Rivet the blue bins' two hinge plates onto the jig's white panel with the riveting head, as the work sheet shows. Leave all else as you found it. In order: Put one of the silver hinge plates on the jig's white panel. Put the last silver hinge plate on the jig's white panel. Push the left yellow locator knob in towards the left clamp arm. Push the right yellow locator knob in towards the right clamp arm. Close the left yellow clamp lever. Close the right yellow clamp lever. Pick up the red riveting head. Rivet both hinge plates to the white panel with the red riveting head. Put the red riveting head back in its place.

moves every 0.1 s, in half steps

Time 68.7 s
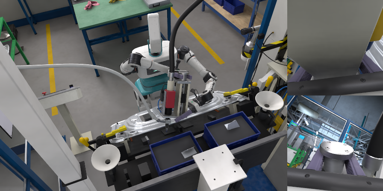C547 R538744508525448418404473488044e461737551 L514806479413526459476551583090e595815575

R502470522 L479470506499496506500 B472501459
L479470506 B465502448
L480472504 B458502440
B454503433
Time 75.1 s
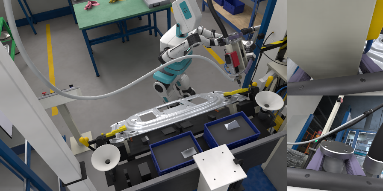C547 R648746611569446452433477430044e562739597 L649809576452532419440556558091e652813696

hold
hold
R503478510493506507500
hold
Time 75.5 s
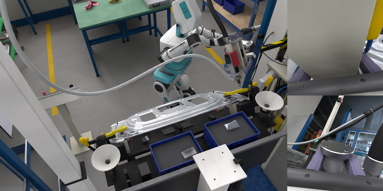C547 R648746611569446452433477430044e562739597 L649809576452532419440556558091e652813696

hold
hold
hold
hold
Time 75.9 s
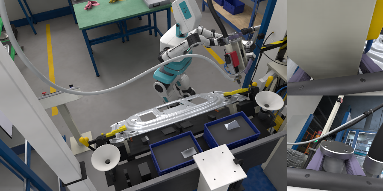C547 R647746611569446452433477430044e562739596 L649809576451532419440556558091e652813696

hold
hold
hold
hold
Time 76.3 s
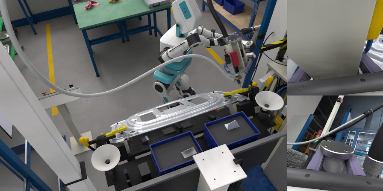C547 R648746611569446452433477430044e562739596 L649809576452532419440556558091e652813696

hold
hold
R501476512e502510480
Re513536452
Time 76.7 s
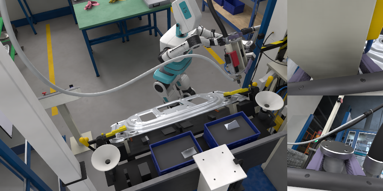C547 R647746611569446452433477430044e563741594 L648809576451532419440556558091e652813696

Re516550446 L486468487
Re516556450
Re517558456
R502478514e518562462
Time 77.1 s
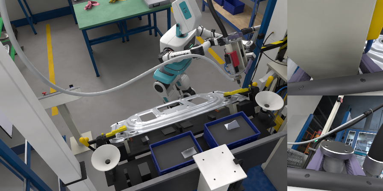C547 R647746611569446451432477430044e567755582 L648809576451532419440556558091e652813696

Re518566468
Re517568474
Re518570482
Re517572488
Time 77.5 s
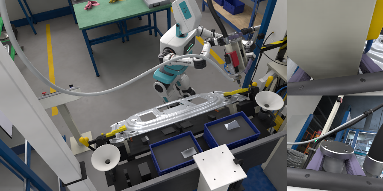C547 R647746610569446451432477430044e572772576 L648809576451532419440556558091e652813696

Re518576496
Re516578502
Re515576510
Re514580517
